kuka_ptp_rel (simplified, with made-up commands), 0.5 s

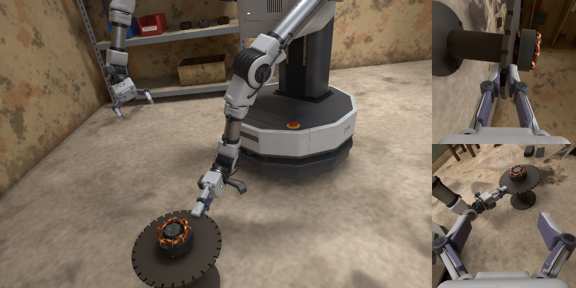R joints 103 11 80 79 -66 41, 624 -144 421, 17 90 -40, 93 -28 -25, 96. L joints 60 -15 47 39 73 75, 657 173 186, 90 39 -19, 18 7 98, 11. Torso joints 222. Camera 918 659 727, -51 -69 -51, -75 65 -13

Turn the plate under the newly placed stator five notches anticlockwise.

R: PTP_REL {A1 0.05, A2 0.03, A3 0.12, A4 0.01, A5 0.02, A6 -0.09}
L: PTP_REL {A1 -0.32, A2 -0.20, A3 -0.76, A4 0.57, A5 0.06, A6 -0.04}
L: GRIP(7.5)
